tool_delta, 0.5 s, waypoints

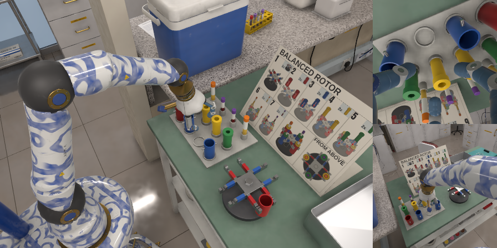R -7 721 646, 23 95 20, 33 -27 91, 56, tips 0 -36 147, 31 18 147, -31 18 147. Camera 1741, -5 76 65, 100 7 0

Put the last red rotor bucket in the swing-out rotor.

R610577529531516499501t500500500i500500500m500500500
